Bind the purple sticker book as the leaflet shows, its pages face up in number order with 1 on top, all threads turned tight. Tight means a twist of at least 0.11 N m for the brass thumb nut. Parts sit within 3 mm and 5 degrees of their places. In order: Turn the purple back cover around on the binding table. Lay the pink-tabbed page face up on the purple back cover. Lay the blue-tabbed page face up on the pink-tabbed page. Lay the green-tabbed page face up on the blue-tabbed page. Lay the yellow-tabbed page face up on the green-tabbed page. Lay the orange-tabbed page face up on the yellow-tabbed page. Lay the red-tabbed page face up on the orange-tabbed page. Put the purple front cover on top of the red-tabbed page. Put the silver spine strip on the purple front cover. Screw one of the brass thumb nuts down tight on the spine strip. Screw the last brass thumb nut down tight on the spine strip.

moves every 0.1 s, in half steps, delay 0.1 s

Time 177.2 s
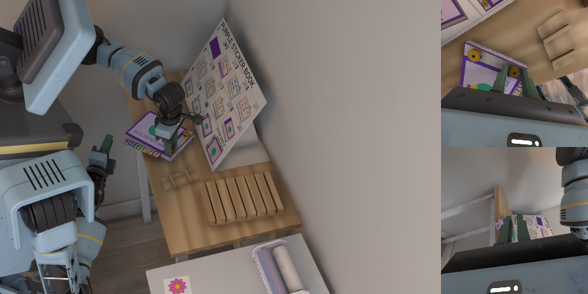C547 R423818550515497599509401495012e414831419 L470827547500600500473500404029e406761590

L500500500499396498500
L501500502499394498500e497502503
L500500500500394500500
L500500500500394500500
L500500500500396500500
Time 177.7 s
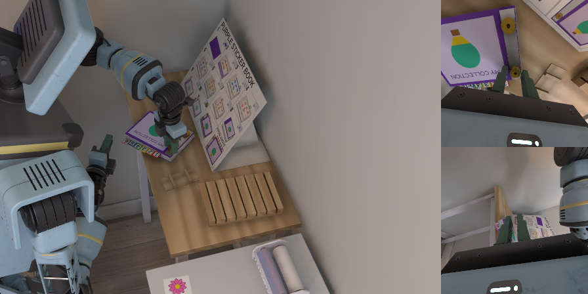C547 R423818550515497599509401495012e414832419 L470827547500600500567500426029e406762590

L500500500500394500500
L500500500500396500500
L500502500500396500500
L500500500500394500500
L500500500502408499482
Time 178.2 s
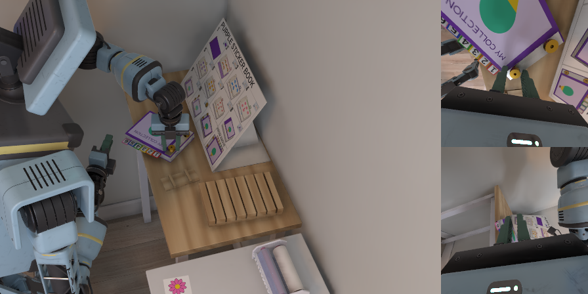C547 R423818550515497599509401495012e414832419 L470827547500600500599500515029e406765590

L500500500502482499500
L499500498500564500500e501488502
L500500500498600501500
L500500500499606503500
L500500500501604502500
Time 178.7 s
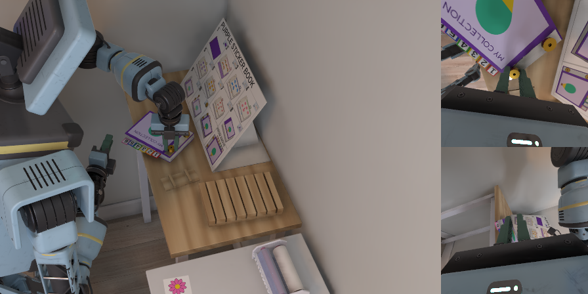C547 R423818550515497599509401495012e414831419 L470827547500600500600500490020e406765590

L500500500500604500500
L498500501500606500500
L498500501500606500500
L500500500501606502500
L500500500501600502500
